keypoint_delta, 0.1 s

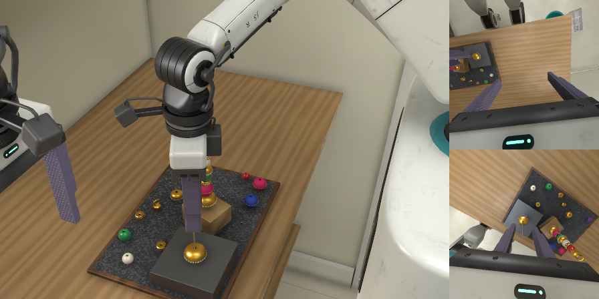R -52 547 562, 0 100 0, -3 0 100, 47. L -222 425 373, 0 100 0, -39 0 -92, 128. Base. Camera 692, 0 60 80, 100 1 0

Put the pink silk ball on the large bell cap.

R507456511499499501501499501 L500499500 B500500500
